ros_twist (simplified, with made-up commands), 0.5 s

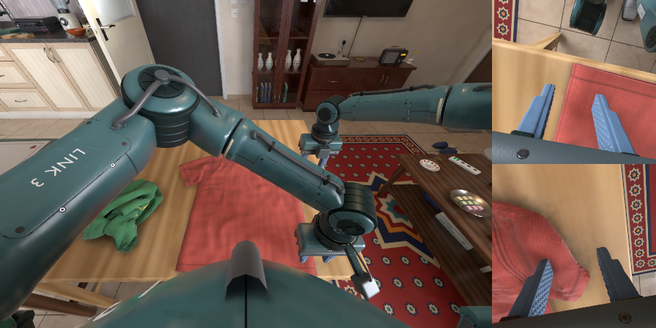R 538 -221 841, 1 0 -100, 0 -100 0, 50. L 254 -157 835, 0 -1 -100, 0 100 -1, 42. Base. Head 0 45. Camera 111 0 1280, 71 0 -71, 0 -100 0

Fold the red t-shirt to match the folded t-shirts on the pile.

right_twist: {linear: {x: 0.000, y: 0.000, z: -0.009}, angular: {x: 0.00, y: 0.00, z: 0.00}}
right_gripper: {position: 0.050}
left_twist: {linear: {x: -0.001, y: 0.000, z: -0.007}, angular: {x: 0.00, y: 0.00, z: 0.00}}
left_gripper: {position: 0.042}
cmd_vel: {linear: {x: 0.000, y: 0.000}, angular: {z: 0.000}}
head: {pan: 0.00, tilt: 0.00}
